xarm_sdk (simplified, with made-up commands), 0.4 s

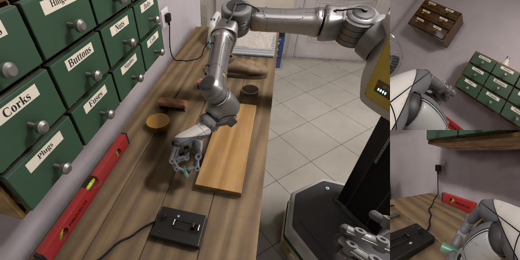R 752 -140 68, 35 46 -81, 93 -25 26, 0, tips 18 40 122, 20 62 123, 7 49 68, -11 47 60. L 576 238 249, 22 -96 -18, -92 -14 -37, 104, tips 9 10 133, 25 -112 135, 7 -113 135, -11 -113 131. Camera 898 333 661, -28 -70 -66, -91 41 -6
right.set_servo_cartesian([752.1, -140.3, 67.8, 162.6, -31.4, 84.2])
right.set_gripper_position(0)
right.move_thumb(18.0, 40.1, 122.1)
right.move_index(19.6, 61.6, 123.2)
right.move_middle(7.0, 48.5, 68.0)
right.move_ring(-10.7, 46.6, 60.4)
left.set_servo_cartesian([575.6, 238.5, 249.1, -115.7, -65.9, -143.4])
left.set_gripper_position(850)
left.move_thumb(8.8, 9.9, 133.1)
left.move_index(24.9, -112.5, 134.8)
left.move_middle(6.5, -112.5, 135.3)
left.move_ring(-11.4, -113.2, 131.3)

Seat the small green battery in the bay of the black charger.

right.set_servo_cartesian([775.5, -88.0, 68.4, 161.0, -30.5, 102.5])
right.move_thumb(19.0, 50.1, 118.1)
right.move_index(20.4, 53.4, 119.1)
right.move_middle(7.0, 48.8, 68.7)
right.move_ring(-10.7, 46.6, 60.3)
left.set_servo_cartesian([575.6, 238.4, 249.2, -115.7, -65.9, -143.5])
